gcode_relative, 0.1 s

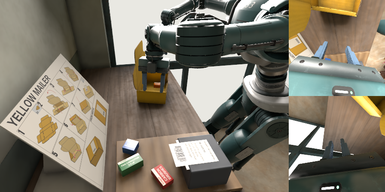R 441 -248 953, 9 -7 -99, 66 75 1, 24. L 425 184 950, 1 12 -99, -100 5 -1, 58. Base. Camera 314 782 1296, 20 -82 -53, -97 -22 -3

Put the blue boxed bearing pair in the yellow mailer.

T2 G91 G1 X3.9 Y26.9 Z-0.2 A0.9 B-0.1 C-0.6 S57.7
